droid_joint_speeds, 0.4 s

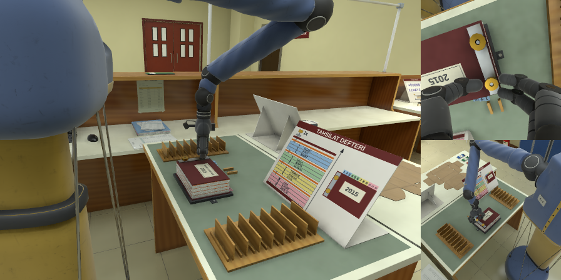R joints 60 81 -101 126 -57 -26 132, 391 -486 886, -1 1 -100, 100 -9 -1, 28, tips 0 -27 158, 15 24 159, -15 24 160. Torso joints 922. Base. Camera -664 -379 1333, 94 -12 -33, -12 -99 3

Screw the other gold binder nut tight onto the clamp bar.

[0.05, -0.01, -0.06, -0.01, 0.01, 0.01, -1.82, 0.82, 0.000, 0.002, 0.002, 0.000, -0.002, 0.002, 0.000, 0.000, 0.000, 0.004, 0.000, 0.000, 0.000]
